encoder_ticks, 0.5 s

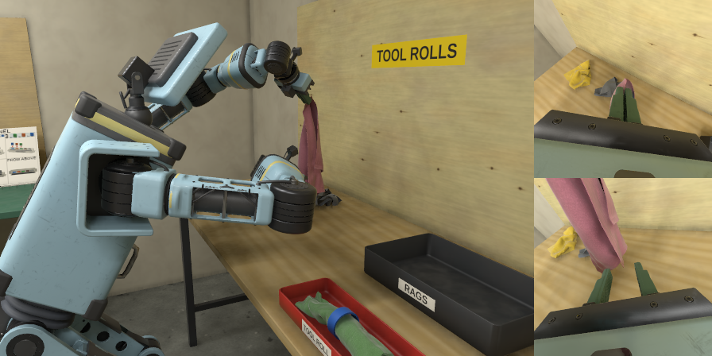R joints 112 28 -87 110 24 -57 70, 612 17 152, 78 46 -43, 51 -86 -1, 40. L joints 154 4 -96 62 67 -99 68, 668 92 416, 67 42 -61, 40 -90 -18, 2. Torso joints 350. Base. Camera 11 -1136 501, 37 90 -24, 92 -39 -2
3323,2363,1063,3303,2327,1403,2840,40,3803,2097,958,2756,2816,922,2821,2,350,0,0,2048

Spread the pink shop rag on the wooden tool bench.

3322,2364,1061,3298,2316,1413,2845,37,3804,2097,959,2754,2816,921,2821,2,349,0,0,2048
